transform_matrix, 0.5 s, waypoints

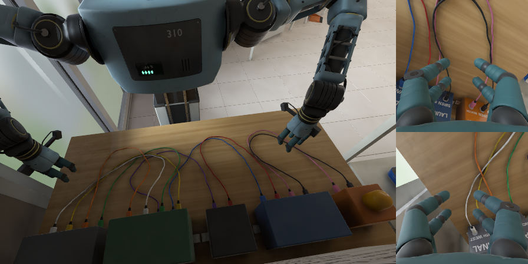R 239 -402 121, 0 0 -100, 42 91 0, 38, tips 18 -27 131, 19 27 131, -19 28 131, -19 -28 131. L 243 393 122, 0 0 -100, -41 91 0, 38, tips 19 27 131, 19 -27 131, -19 -27 131, -19 27 131. Base. Camera 548 39 674, -59 5 -81, 13 99 -4
right matrix: -0.908 0.420 0.003 0.239 0.420 0.908 0.000 -0.402 -0.003 0.001 -1.000 0.121; gripper: 0.038; thumb: 0.018 -0.027 0.131; index: 0.019 0.027 0.131; middle: -0.019 0.028 0.131; ring: -0.019 -0.028 0.131
left matrix: -0.911 -0.412 0.000 0.243 -0.412 0.911 -0.004 0.393 0.001 -0.004 -1.000 0.122; gripper: 0.038; thumb: 0.019 0.027 0.131; index: 0.019 -0.027 0.131; middle: -0.019 -0.027 0.131; ring: -0.019 0.027 0.131
base: 0.000 0.000 0.000

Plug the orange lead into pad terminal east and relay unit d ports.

right matrix: -0.908 0.419 0.000 0.238 0.419 0.908 -0.001 -0.403 -0.001 -0.001 -1.000 0.121; gripper: 0.039; ring: -0.019 -0.028 0.132
left matrix: -0.909 -0.417 -0.003 0.241 -0.417 0.909 0.003 0.402 0.002 0.004 -1.000 0.121; gripper: 0.039; thumb: 0.019 0.027 0.132; middle: -0.019 -0.028 0.130
